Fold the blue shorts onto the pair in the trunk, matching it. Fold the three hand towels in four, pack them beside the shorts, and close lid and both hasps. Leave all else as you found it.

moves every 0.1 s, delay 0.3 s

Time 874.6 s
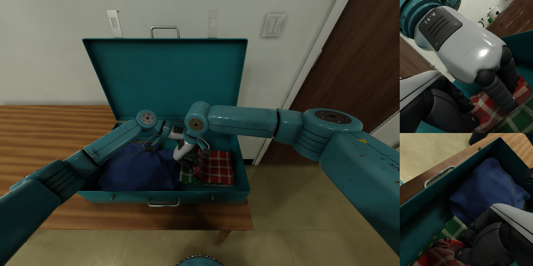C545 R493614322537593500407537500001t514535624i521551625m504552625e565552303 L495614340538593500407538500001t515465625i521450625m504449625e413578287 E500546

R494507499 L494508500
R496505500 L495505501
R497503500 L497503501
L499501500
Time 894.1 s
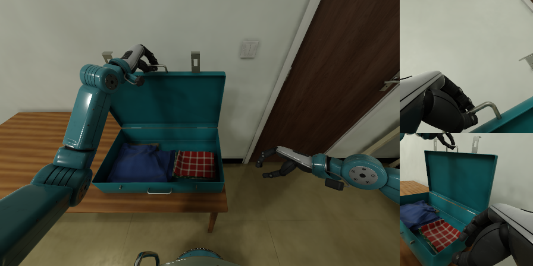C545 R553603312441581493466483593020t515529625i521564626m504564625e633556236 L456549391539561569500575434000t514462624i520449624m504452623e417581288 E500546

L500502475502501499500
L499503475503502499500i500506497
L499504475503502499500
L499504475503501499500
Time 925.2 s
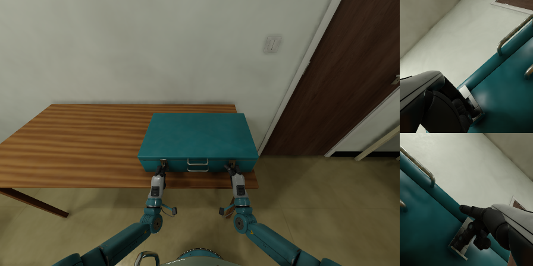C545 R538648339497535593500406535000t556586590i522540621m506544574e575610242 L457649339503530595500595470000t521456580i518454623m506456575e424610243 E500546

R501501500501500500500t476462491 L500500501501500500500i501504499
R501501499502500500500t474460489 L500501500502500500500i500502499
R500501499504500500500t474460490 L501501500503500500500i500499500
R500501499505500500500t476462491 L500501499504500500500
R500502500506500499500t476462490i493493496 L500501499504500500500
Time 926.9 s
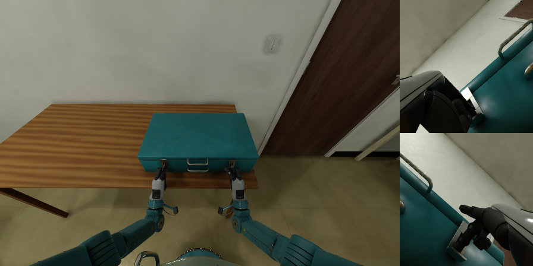C545 R538648338496512599500401512000t555586590i521539621m506544574e562609253 L457649339504512599500599488000t521456580i518454623m506456575e438609255 E500546

Rt475460490i494495497
Rt476462491 L500500501
Rt476462491i495495497 L500500502
Rt474460490i494494496 L500500502
Rt475461490 L500500502i499498501
Rt476462491i495495497 L500500503
Rt476462490
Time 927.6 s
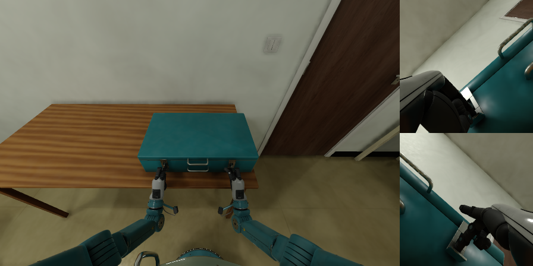C545 R538648338496512599500401512000t555586590i522539621m506544574e562609253 L457649339504512599500599488000t521456580i518455623m506456575e438609255 E500546

Rt476462491i495502500 L500500500i500498501
Rt476462490i494501500
Rt475461490
Rt478461491i493505501 L500500501i499496501
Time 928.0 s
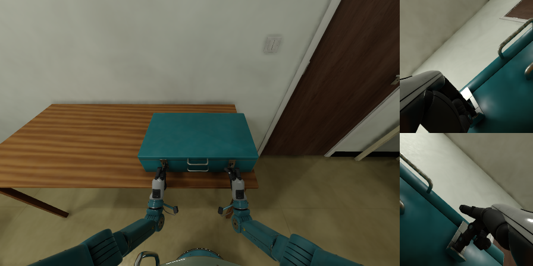C545 R538648338496512599500401512000t555586590i522539621m506544574e562609254 L457649339504512599500599488000t521456580i518455623m506456575e438609256 E500546

Rt479461490i494505501 Li499495501
Rt477459489i494505501
Rt478459489i493505501 Li499494502
R500498502t479460490i494505501 Li498492503
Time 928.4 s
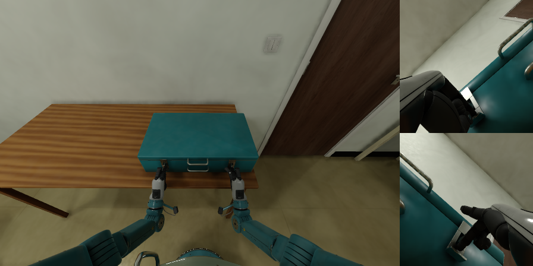C545 R538648338496513599500401513000t553587590i517547624m506544574e562609253 L457649339504512599500599488000t521456580i518454624m506456575e438609255 E500546

Rt479461490i495499499 Li499496501
R500498503t479460490 Li499494501
R500500500t479460490 L500500500i499496501
Rt479460490i494506501 Li498492502
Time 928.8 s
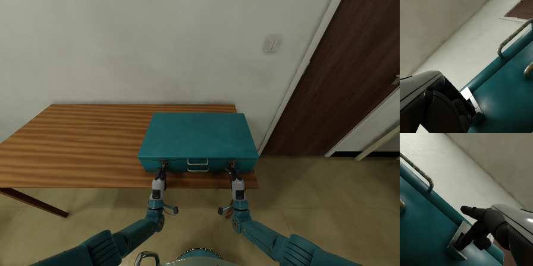C545 R538648338496513599500401513000t552587590i517548624m506544574e562609253 L457649339504512599500599488000t521456580i517452624m506456575e438609255 E500546

Rt479460490i494501500 Li499500500
Rt478458489 Li500502499
Rt479460490i495499499 Li500504499
Rt479460490i494497499 Li501504499
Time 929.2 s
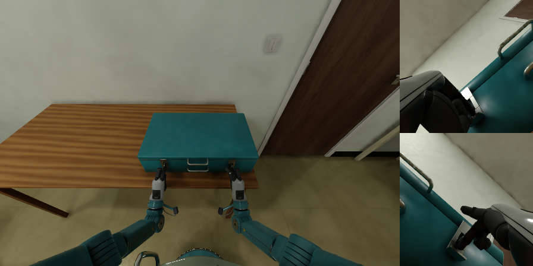C545 R538648338496512599500401512000t552587590i517549624m506544574e562609253 L457649338504512599500599488000t521456580i517450625m506456575e438609255 E500546

Rt478458489i495496498 Li500502500
Rt478458489i496495498 Li500500501
R500500500t479460490
R500501500t478460490 L500500500
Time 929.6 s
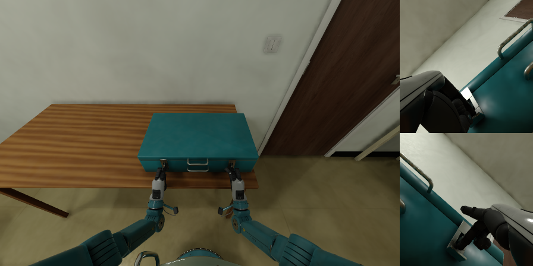C545 R538648338496512599500401512000t552587590i517549624m506544574e561609253 L457649339504512599500599488000t521456580i518453624m506456575e438609255 E500546

Rt477458489 Li500499500
Rt478460490
R500501500t478460490i495497498
Rt477459489i495500499 Li500498501
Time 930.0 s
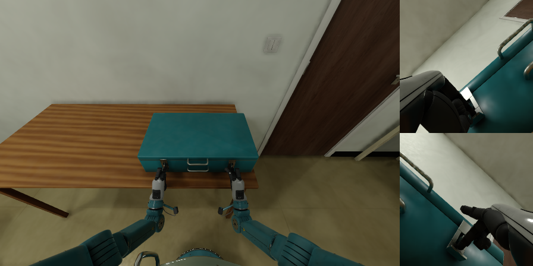C545 R538649338496512599500401512000t553587590i517549625m506544574e561609254 L457649339504512599500599488000t521456580i518454624m506456575e438609255 E500546

Rt478460490i494500499 Li500498501
Rt479461491i495499499
Rt477459489i496498498
R500499502t477459489i495496498 Li499499500
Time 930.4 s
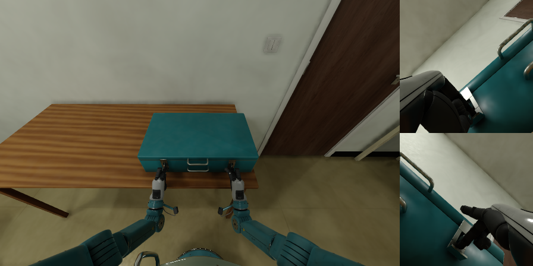C545 R538649338496512599500401512000t553587590i517551625m506544574e560609254 L457649339504512599500599488000t521456580i518454624m506456575e438609255 E500546

Rt478461490i496495498
R500500502t479460490
R500500503t478460490i496495498
R500499504t478460490 Li500498501
R500500500t477459489
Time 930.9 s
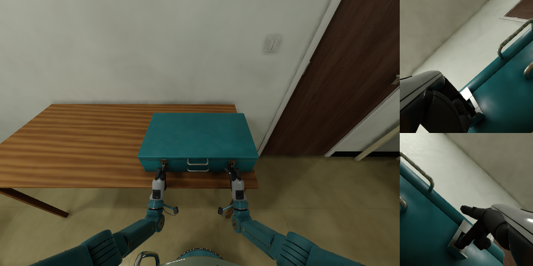C545 R538649338496512599500401512000t553587590i517551625m506544574e560609255 L457649339504512599500599488000t521456580i518454624m506456575e438609255 E500546

Rt478460491i496495498
Rt479460490
Rt477459489
Rt477459489i496494497
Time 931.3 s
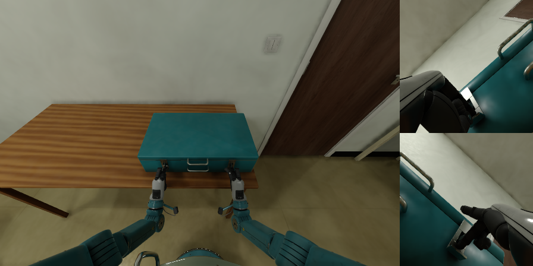C545 R538649338496512599500401512000t553587590i517551625m506544574e560609255 L457649339504512599500599488000t521456580i518453624m506456575e438609255 E500546

Rt479460490
Rt479460490i497493497
R500499498t477458489 L500500497i499499500
R500499494t479460490i497493497 L500500494
R500500490t479460490i496497498 L500499490
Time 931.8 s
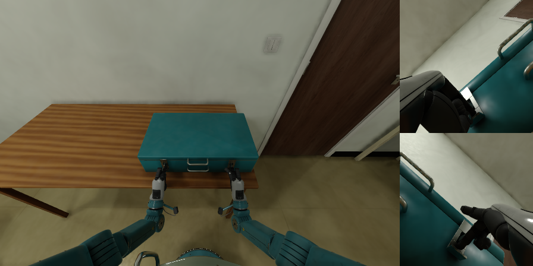C545 R538649338496512599500401512000t552587590i517550625m506544574e560609255 L457649339504512599500599488000t521456580i518453624m506456575e438609255 E500546

R500500487499500500500t478459489i495501499 L500499487499500500500
R500498486497500500500t479460490i495499499 L499498486497500500500i500498501
R500497486496500500500t479459490i495498499 L499497486496500500500
R500496486496500500500t478458489 L500496487496500500500
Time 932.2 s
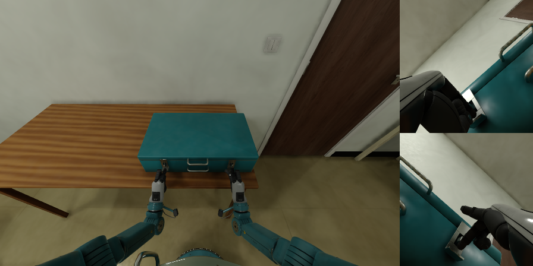C545 R538649335497513599500401513000t552587590i517550625m506544574e562610252 L457649336503512599500599488000t521456580i518454624m506456575e436609252 E500546

R500495487496500500500t478458489 L500495487496501500500
R500496490497500500500t478458489 L500496490497501500500
R500497493498500500500t479459490i496496498 L500497493
R500498496t479459489 L500498497499500500500
